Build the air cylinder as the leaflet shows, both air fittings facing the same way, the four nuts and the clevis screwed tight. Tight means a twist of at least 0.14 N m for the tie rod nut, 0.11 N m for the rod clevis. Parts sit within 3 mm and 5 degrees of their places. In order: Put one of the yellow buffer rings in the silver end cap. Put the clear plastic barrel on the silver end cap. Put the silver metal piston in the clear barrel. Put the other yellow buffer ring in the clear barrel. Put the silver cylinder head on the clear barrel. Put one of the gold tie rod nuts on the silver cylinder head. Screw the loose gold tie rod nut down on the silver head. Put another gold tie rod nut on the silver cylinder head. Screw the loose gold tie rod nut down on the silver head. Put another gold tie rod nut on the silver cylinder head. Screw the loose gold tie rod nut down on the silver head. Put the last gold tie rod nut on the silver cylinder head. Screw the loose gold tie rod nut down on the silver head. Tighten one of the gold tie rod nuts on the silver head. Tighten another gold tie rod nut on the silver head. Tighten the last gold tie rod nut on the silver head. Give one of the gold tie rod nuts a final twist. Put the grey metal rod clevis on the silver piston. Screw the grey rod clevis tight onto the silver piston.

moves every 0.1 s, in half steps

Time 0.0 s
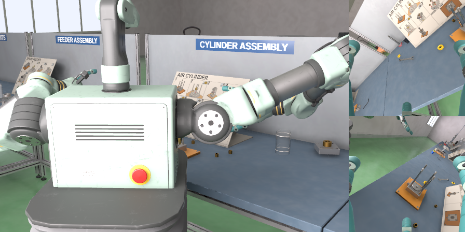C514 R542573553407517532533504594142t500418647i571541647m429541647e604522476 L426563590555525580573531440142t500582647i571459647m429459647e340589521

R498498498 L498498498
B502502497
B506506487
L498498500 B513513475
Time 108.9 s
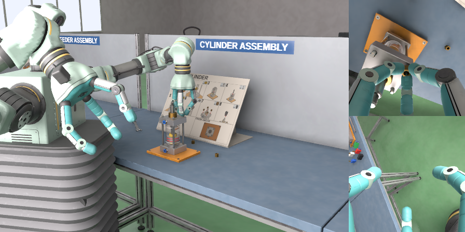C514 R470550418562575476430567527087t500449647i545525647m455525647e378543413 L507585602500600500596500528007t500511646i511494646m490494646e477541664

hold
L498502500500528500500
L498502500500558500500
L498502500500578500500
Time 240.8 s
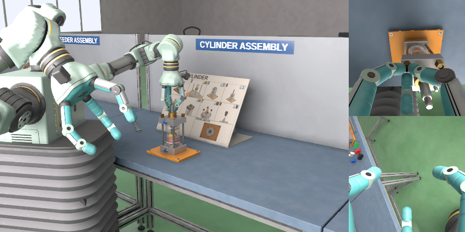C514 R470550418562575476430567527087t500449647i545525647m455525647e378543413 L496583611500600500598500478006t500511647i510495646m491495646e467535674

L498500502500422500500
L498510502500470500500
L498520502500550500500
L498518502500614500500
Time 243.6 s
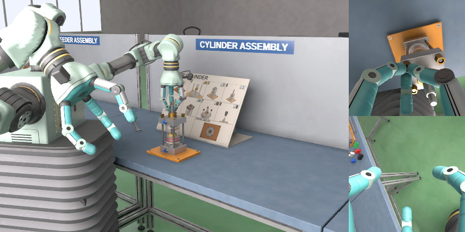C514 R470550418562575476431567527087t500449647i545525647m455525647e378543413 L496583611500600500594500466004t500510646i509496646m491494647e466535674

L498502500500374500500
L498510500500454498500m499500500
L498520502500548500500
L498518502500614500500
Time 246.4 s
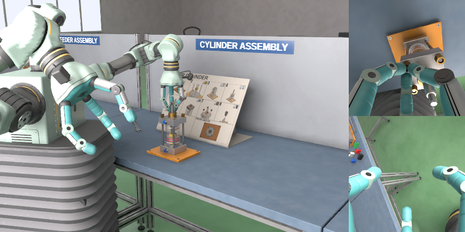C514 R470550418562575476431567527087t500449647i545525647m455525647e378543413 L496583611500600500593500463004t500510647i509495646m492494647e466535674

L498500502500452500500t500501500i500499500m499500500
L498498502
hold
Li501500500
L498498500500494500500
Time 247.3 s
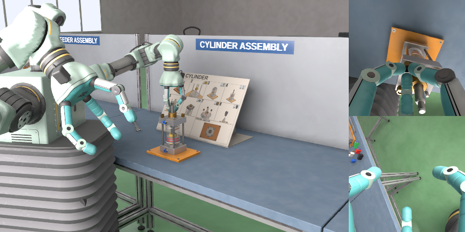C514 R470550418562575476430567527087t500449647i545525647m455525647e378543413 L496583611500600500600500503006t500511647i510495646m490494647e467537674

L498518502500614500500
L498510502500636500500
L498510502500642500500
L498506502500636500500t500498499
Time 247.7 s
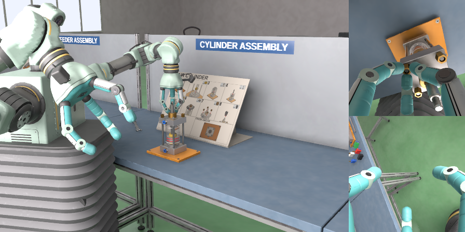C514 R470550418562575476431567527087t500449647i545525647m455525647e378543413 L496585611500600500576500435010t500513647i512493647m489494647e466535674

L498498502500596500500i497502499
L498490502500540500500t500497499
L498484502500466500500i497503499m503501499
L498478502500408500500t500496499
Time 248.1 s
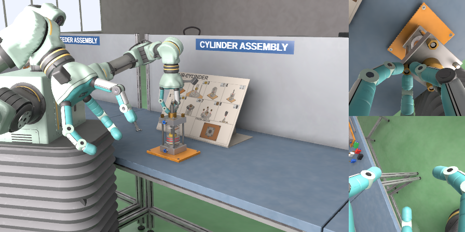C514 R471550418562575476430567527087t500449647i545525647m455525647e378543413 L496585611500600500550500414011t500513648i511493648m488494648e466534674

L498482502500372500500t500496498i496504498m504501498
L498492500500370500500i498502499m502501499
L498498500500408500500t500501500i500499500m500500499e504504498
L498500502500452500500m499500501
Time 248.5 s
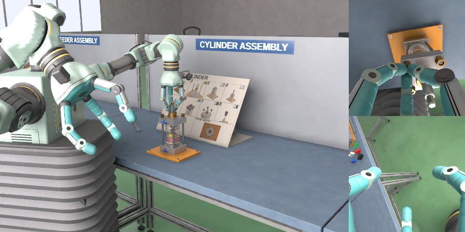C514 R470550418562575476431567527087t500449647i545525647m455525647e378543413 L496583611500600500595500468003t500510646i508496646m491495646e467535674

hold
hold
Li501500500
L498494502
L498478502
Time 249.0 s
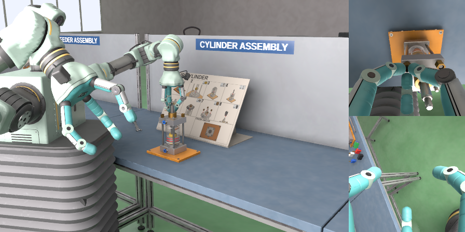C514 R470550418562575476430567527087t500449647i545525647m455525647e378543413 L496583611500600500597500475006t500511646i509494646m490495647e466535674

L498458500
L498434500
L498420500
L498424500
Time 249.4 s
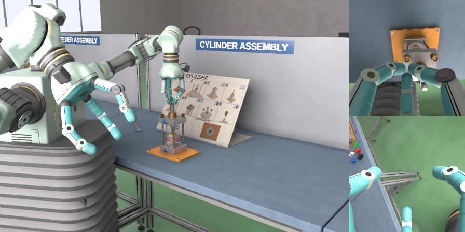C514 R470550418562575476430567527087t500449647i545525647m455525647e378543413 L496573611500600500597500475006t500511646i510494646m490495647e466530673

L498440502
L498464502
hold
hold
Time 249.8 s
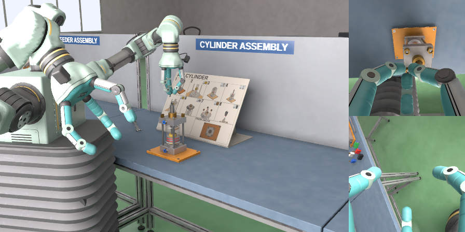C514 R470550418562575476431567527087t500449647i545525647m455525647e378543413 L496565611500600500597500475006t500511646i510494646m490495647e465525671

hold
B499500500
B493504500
B482511500
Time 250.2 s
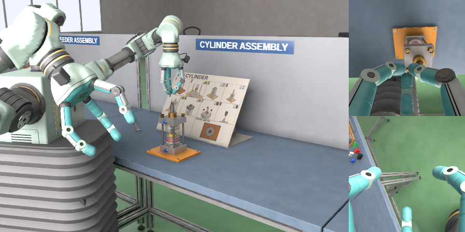C514 R470550418562575476430566527087t500449647i545525647m455525647e377543414 L496566611500600501597501475006t500511646i510494646m490495647e464525672

B470519499
B459525499
B452529499
B449530499
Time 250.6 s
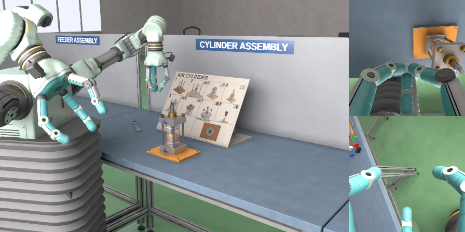C514 R452549435562574476431567527087t500449647i545525647m455525647e362543426 L478565628500600500597500475006t500511646i510494646m490495647e450525686

B451529499
B456527499
B464522499
B474515500
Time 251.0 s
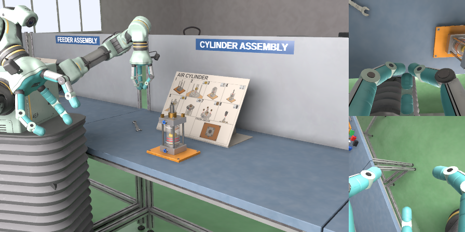C514 R437549448562574475431567527087t500449647i545525647m455525647e346543442 L464565641500600500597500474006t500511646i510494646m490495647e435525699

B487507500
hold
hold
hold
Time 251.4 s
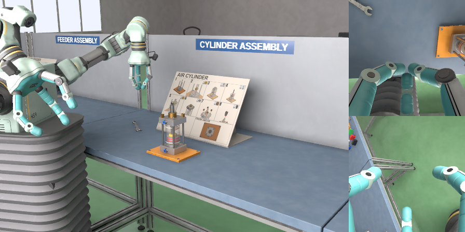C514 R436550449562575476431566528087t500449647i545525647m455525647e343543444 L463566642500600500597500474006t500511646i510494646m490495647e432525702

hold
hold
hold
hold
